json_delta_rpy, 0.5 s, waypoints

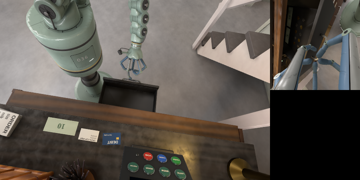R 322 185 86, 42 -42 -81, -6 87 -49, 9, tips 0 0 191, 15 -5 133, 9 13 133, -9 13 133, -15 -5 133. Camera 627 -88 866, -26 29 -92, 60 80 8

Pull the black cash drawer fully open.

{"arm": {"position": {"x": 4.5, "y": -1.0, "z": -28.8}, "rotation": {"roll": -0.8, "pitch": 1.1, "yaw": 1.9}, "thumb": {"thumb_x": 0.0, "thumb_y": -0.4, "thumb_z": 0.6}, "index": {"index_x": -0.3, "index_y": 0.4, "index_z": 0.6}, "middle": {"middle_x": 0.4, "middle_y": -0.2, "middle_z": 0.7}, "ring": {"ring_x": -0.4, "ring_y": -0.2, "ring_z": 0.7}, "little": {"little_x": 0.3, "little_y": 0.4, "little_z": 0.6}}}
